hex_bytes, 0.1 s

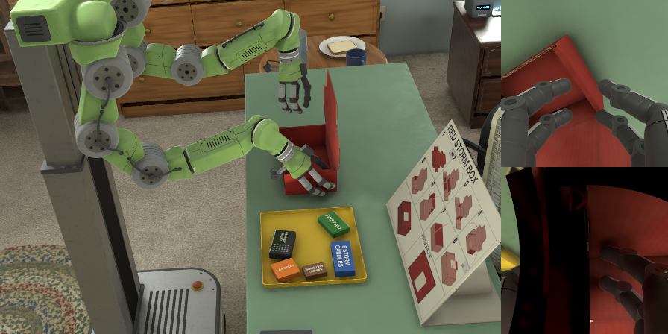R 124 1143 1457, 67 74 1, -1 0 100, 31, tips 18 -24 147, 18 23 146, -18 23 146, -18 -23 146. L 62 1033 1703, 11 98 -14, 49 7 87, 26, tips 18 21 147, 18 -22 147, -18 -21 146, -18 21 147. Base. Camera 1172, -4 59 81, 100 8 0

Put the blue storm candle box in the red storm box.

7E180479E80185E7FFBB1800800800800800800800800800800800800800800800800800800CB2800800800800800800800800800800800800800800800
